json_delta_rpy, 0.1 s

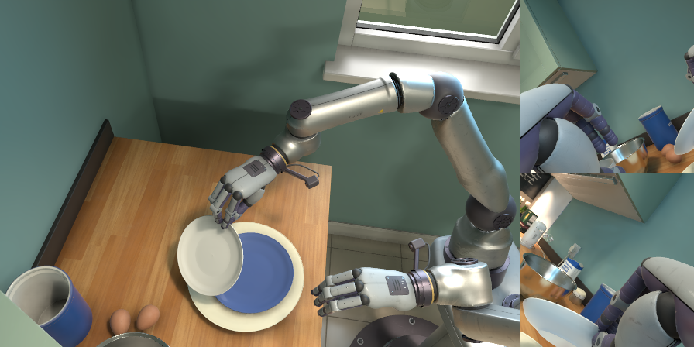R 677 -224 174, 53 29 -79, 69 39 61, 0, tips 17 38 135, 22 51 137, 6 55 136, -12 51 133. L 517 -20 197, 74 -11 -66, -67 -3 -74, 25, tips 17 -31 137, 24 -72 138, 5 -72 138, -14 -73 133. Camera 722 258 982, -14 -59 -80, -98 19 3

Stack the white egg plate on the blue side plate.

{"right": {"position": {"x": -13.8, "y": 7.2, "z": -1.1}, "rotation": {"roll": 0.0, "pitch": 0.0, "yaw": 0.9}}}
